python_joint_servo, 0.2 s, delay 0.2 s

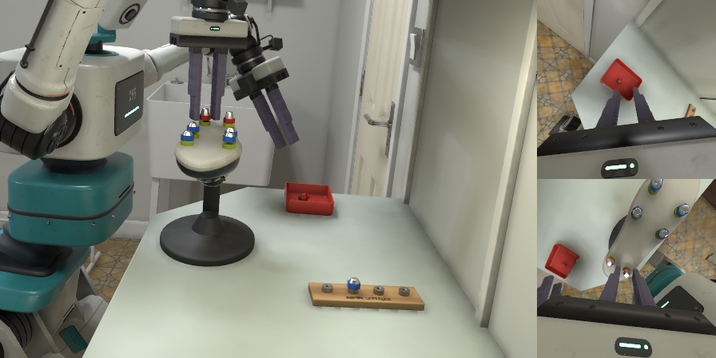R joints 153 20 -109 104 -32 86 131, 294 -47 222, 0 0 -100, -86 -51 0, 28. L joints 118 52 -90 128 90 -84 -52, 441 158 140, 50 -11 -86, 65 -61 45, 30. Torso joints 295. Base. Camera 461 -1227 450, -3 96 -28, 100 6 8
right.servo_j([2.677, 0.350, -1.897, 1.819, -0.551, 1.504, 2.288])
right.gripper.move(0.028)
left.servo_j([2.062, 0.902, -1.563, 2.231, 1.569, -1.464, -0.900])
left.gripper.move(0.030)
torso.move(0.295)
base.move(0.000, 0.000, 0.000)

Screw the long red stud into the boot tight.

right.servo_j([2.585, 0.375, -1.795, 1.818, -0.623, 1.556, 1.970])
